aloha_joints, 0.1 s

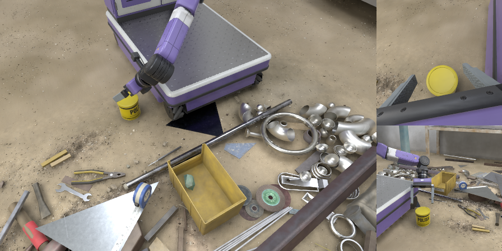R joints -6 -22 53 84 -26 -85 -68, 217 -371 146, -63 -32 -71, -45 89 0, 110. Torso joints 18. Camera 987 -537 841, -54 32 -78, 50 86 0
[-0.107, -0.380, 0.918, 1.463, -0.447, -1.490, -1.184, 1.00, 0.018]

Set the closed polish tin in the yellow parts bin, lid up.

[-0.120, -0.368, 0.936, 1.420, -0.455, -1.459, -1.177, 1.00, 0.018]
